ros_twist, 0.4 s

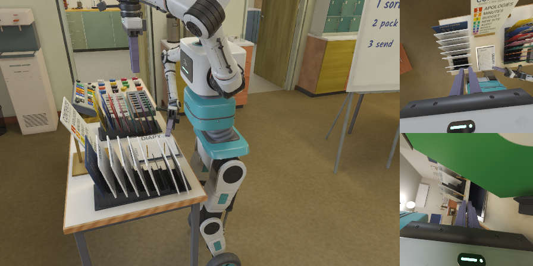R 215 -98 845, 34 92 -22, 4 -25 -97, 4. L 361 146 1267, 0 0 -100, 6 -100 0, 14. Base. Camera 425 1107 1540, -26 -83 -49, -96 29 3

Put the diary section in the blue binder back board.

right_twist: {linear: {x: 0.000, y: 0.000, z: -0.001}, angular: {x: -0.02, y: 0.00, z: 0.00}}
right_gripper: {position: 0.018}
left_twist: {linear: {x: 0.000, y: 0.000, z: 0.000}, angular: {x: 0.00, y: 0.00, z: 0.00}}
left_gripper: {position: 0.014}
cmd_vel: {linear: {x: 0.000, y: 0.000}, angular: {z: 0.000}}
